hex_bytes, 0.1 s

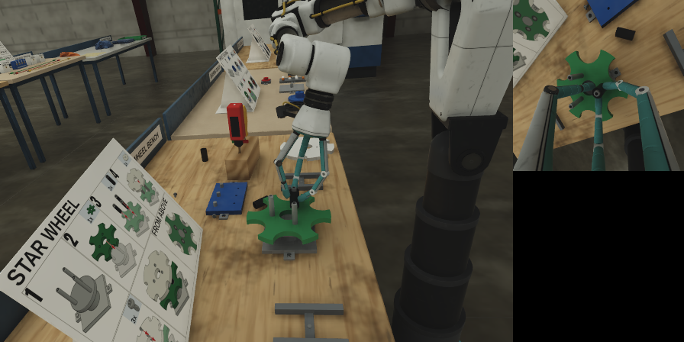R 49 417 690, -29 95 -12, 87 31 38, 21, tips 0 -15 199, 14 8 200, -16 10 200. Base. Camera 515, -4 45 89, 100 9 0

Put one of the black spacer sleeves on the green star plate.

800800800800800800D778007D57FF8248178047E2810803800800800
